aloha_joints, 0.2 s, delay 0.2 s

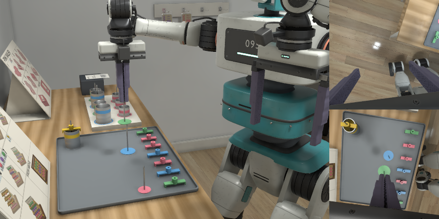R joints 97 56 -78 110 -80 105 -9, 416 -254 1008, 1 0 -100, -91 41 -1, 2. L joints 110 58 -81 117 -68 107 -116, 362 247 1056, 0 0 -100, 0 -100 0, 128. Torso joints 329. Base. Camera 991 607 1351, -61 -71 -35, -76 65 -1
[1.913, 1.011, -1.412, 2.048, -1.188, 1.875, -2.030, 1.00, 1.702, 0.969, -1.358, 1.928, -1.391, 1.833, -0.154, 0.02, 0.329, 0.000, 0.000, 0.000]

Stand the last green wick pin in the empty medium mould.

[1.914, 1.011, -1.412, 2.048, -1.188, 1.875, -2.030, 1.00, 1.683, 1.268, -1.328, 1.988, -1.396, 1.872, -0.394, 0.00, 0.329, 0.000, 0.000, 0.000]
